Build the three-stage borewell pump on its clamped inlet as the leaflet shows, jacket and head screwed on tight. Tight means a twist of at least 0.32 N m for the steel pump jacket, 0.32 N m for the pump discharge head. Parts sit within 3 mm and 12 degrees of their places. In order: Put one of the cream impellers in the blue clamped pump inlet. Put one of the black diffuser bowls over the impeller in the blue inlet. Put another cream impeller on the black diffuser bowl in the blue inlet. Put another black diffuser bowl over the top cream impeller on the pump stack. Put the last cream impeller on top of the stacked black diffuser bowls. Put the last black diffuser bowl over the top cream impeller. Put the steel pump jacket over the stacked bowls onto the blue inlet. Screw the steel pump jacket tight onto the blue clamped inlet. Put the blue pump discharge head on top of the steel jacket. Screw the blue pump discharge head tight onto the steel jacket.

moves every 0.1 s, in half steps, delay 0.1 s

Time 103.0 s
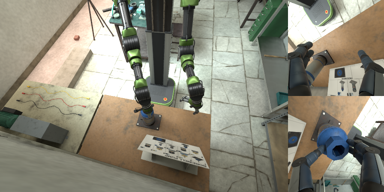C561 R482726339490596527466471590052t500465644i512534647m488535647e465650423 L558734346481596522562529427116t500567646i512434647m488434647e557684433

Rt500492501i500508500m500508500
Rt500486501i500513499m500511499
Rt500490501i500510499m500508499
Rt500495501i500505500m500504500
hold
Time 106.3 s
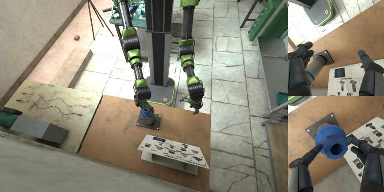C561 R482725339525596485582470450076t500452646i512546646m488546647e465649423 L558734346481596522562529427116t500567646i512434647m488434647e557684433

R497498502500360500500
R498498501500360500500
R497498500498360501500
R500496500498358501500
R500498500498358501500
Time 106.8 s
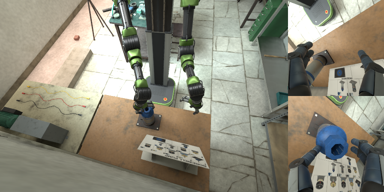C561 R482725339526595515584470545076t500452646i512546646m488546647e465649423 L558734346481596522562529427116t500567646i512434647m488434647e557684433

R501498502499362498500
R501498502499376498500
R501498502499396498500t500504500i500496500m500496500
R500498503497432500500t500512500i500488500m500488500
R498498504497464500500i500488500
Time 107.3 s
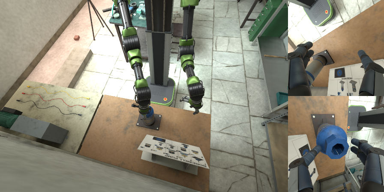C561 R482725339503595530511470595075t500453646i512545646m488545647e466649423 L558734346481596522562529427116t500567646i512434647m488434647e557684433

Rt500512500i500488500m500488500
R498498507500496500500t500499500i500488500m500488500
Rt500506499i500496499m500495499
Rt500508499i500496499
Rt500511498i500495498m500495498
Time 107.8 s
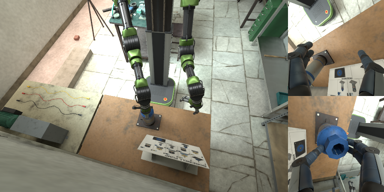C561 R483725339498596529496471596055t500461646i512534647m488533647e465650423 L558734346481596522562529427116t500567646i512434647m488434647e557684433

Rt500510499i500493499m500493499
R496498505502516499500t500510499i500492499m500492499
R495498506502546499500t500509499i500490499m500491499
R493498508502580499500t500509498i500489498m500490498
R493500508503610500500t500510498m500489498
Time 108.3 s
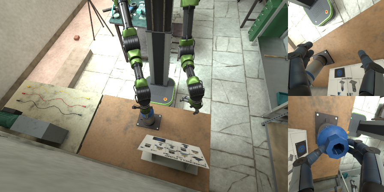C561 R482725339501596529504471596051t500466645i512534647m488534647e465650424 L558734346481596522562529427116t500567646i512434647m488434647e557684433

R493500508503630500500t500512498i500489498
R493500508501638502500
R494500509500640500500t500514497i500488497m500488497
R495500511500640500500
R498500511502642499500t500515497i500487497m500487497
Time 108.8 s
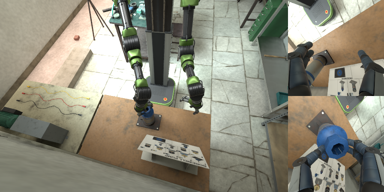C561 R482725339523596517578471556050t500466645i512533647m488533647e465650423 L558734346481596522562529427116t500567646i512434647m488434647e557684433

R498500511502642499500
R500500510502642499500t500517496i500486497m500486497
R503500510500640497500
R504498509500640497500t500519496i500484497m500485497
R505498506500640497500
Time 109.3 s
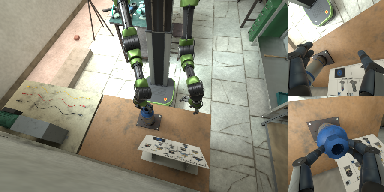C561 R482725340524596485583472452049t500466644i512533646m488532647e466650423 L558734346481596522562529427116t500567646i512434647m488434647e557684433

R505500506500640497500t500521495i500483496m500484496
R506500505498640497500
R507500502498640497500t500523494i500483496m500483496
R507500502498640497500
R507500500498642497500t500524493i500481495m500482495
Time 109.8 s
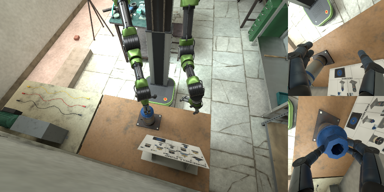C561 R482725340502596472512472405049t500466644i512532646m488531647e466648422 L558734346481596522562529427116t500567646i512434647m488434647e557684433

R506500498496642498500
R505500496494642499500t500525493i500480495m500481495
R504500495494640499500t500526492i500479494m500480494
R502500493494640499500
R501500494496642501500t500528492i500478494m500479494
